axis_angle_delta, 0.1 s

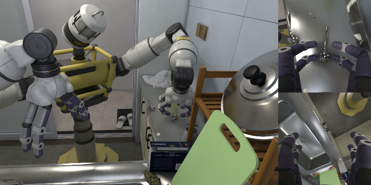R 614 -307 192, 0 0 -100, -45 90 0, 202, tips 29 -117 235, 29 116 235, -29 116 235, -29 -116 235. L 630 363 40, -33 34 -88, 72 69 0, 54, tips 29 40 217, 29 -40 217, -29 -41 217, -29 41 218. Camera 1271 -437 678, -69 55 -46, 61 79 3

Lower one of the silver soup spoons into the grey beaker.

right position: 0.0 0.0 0.0; index: 0.0 0.0 0.0; middle: 0.0 0.0 0.0; ring: 0.0 0.0 0.0
left position: 0.0 0.0 0.0; rotation: -0.08 -0.30 -0.95 0.3; gripper: 5.5; thumb: 0.0 0.0 0.0; index: 0.0 0.0 0.0; middle: 0.0 0.1 0.0; ring: 0.0 -0.1 0.0
